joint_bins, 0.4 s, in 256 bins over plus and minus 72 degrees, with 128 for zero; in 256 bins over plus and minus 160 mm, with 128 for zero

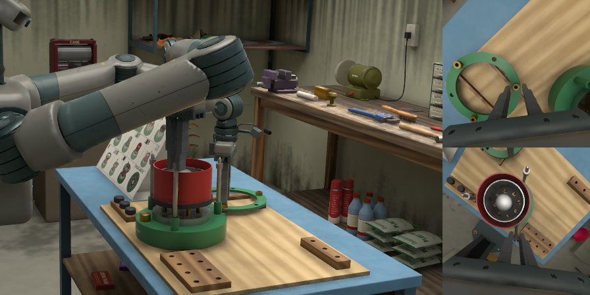R joints 118 29 -96 119 -65 85 -122, 465 -84 227, 0 0 -100, 51 -86 0, 16. L joints 101 24 -108 81 -78 78 -158, 694 140 61, 0 0 -100, -53 -85 0, 33. Torso joints 626. Base. Camera -115 -1632 646, 40 89 -22, 92 -40 4

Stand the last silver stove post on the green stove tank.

128 128 126 129 127 126 128 18 128 128 128 128 128 128 128 66 128 128 128 128
